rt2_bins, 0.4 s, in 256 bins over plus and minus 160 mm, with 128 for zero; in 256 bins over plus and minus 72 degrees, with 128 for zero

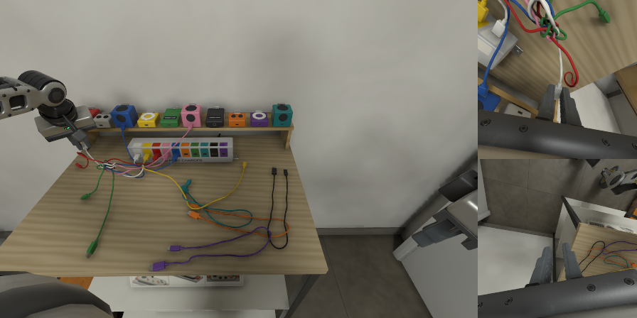R 392 -167 194, 11 14 -98, -78 63 0, 19. L 365 658 121, 17 32 -93, -87 49 0, 11. Base. Head 25 42. Camera 116 35 504, 67 31 -67, 42 -91 0

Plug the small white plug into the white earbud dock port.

0 128 128 128 128 128 128 211 144 135 133 128 128 87 255 128 128 128 128 128
